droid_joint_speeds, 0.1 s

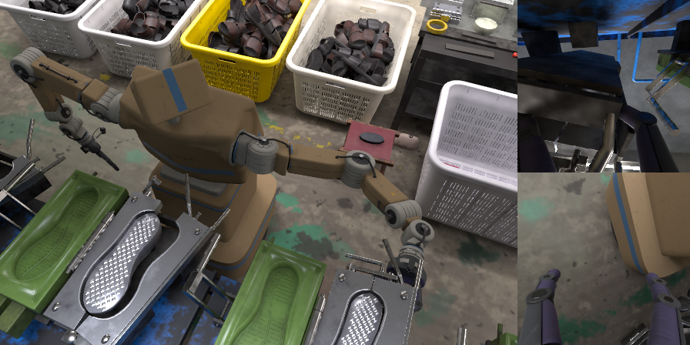R joints 18 113 -82 129 -10 1 25, 82 -436 362, -12 29 -95, 35 91 24, 126, tips 0 -74 146, 0 74 147. L joints 125 112 -91 70 -9 47 -7, 430 746 794, 99 -9 12, 8 100 1, 97, tips 0 10 146, 0 -104 128. Torso joints 56. Camera 816 571 1694, -56 -23 -80, -39 92 0

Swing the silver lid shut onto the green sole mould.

[0.00, 0.00, 0.01, 0.00, -0.01, 0.00, 0.00, 0.00, 0.000, 0.000, 0.000, 0.000, 0.000, 0.000, 0.56, 0.03, -0.61, 0.12, 0.17, -0.12, 0.32, 0.16, 0.000, -0.038, -0.011, 0.000, 0.000, 0.000, -0.001]
